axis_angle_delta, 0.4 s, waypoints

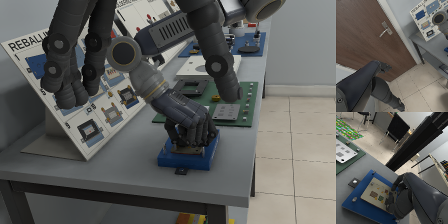R 431 -74 25, -3 0 -100, -100 4 3, 6, tips 18 32 106, 19 61 108, 7 45 64, -10 42 57, -22 41 52. L 362 290 302, 0 0 -100, -100 0 0, 96, tips 15 12 123, 21 -106 124, 4 -106 125, -13 -107 122, -28 -104 102. Base. Camera 272 521 390, 30 -86 -41, -95 -29 -9

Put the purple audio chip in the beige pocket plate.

right position: 0.0 0.0 0.4; gripper: 0.6; thumb: 0.0 -0.1 0.0; index: 0.0 0.0 0.0; middle: -0.1 -0.1 0.9; ring: 0.0 -0.1 0.6; little: 0.0 -0.2 0.5
left position: 0.0 0.0 0.0
base: 0.0 0.0 0.0
